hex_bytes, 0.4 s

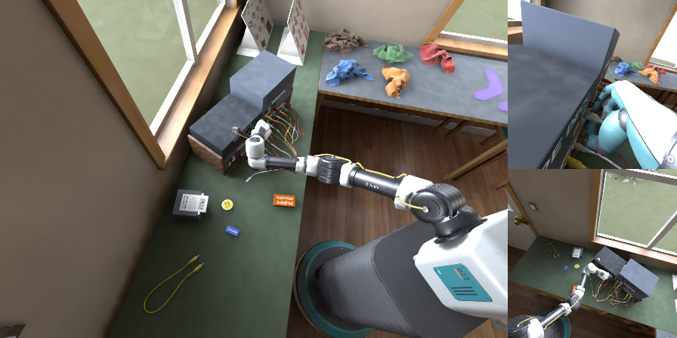R 38 908 712, -18 85 50, 53 -34 78, 11, tips 17 29 107, 18 65 109, 7 44 65, -10 42 57, -22 41 51. Base. Camera 1054, 3 88 48, 100 -3 0

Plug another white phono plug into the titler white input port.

801802805800800800DFF80C8247FF7FA7ED7FD7F37FC8438027D984A80A7F2855800800800
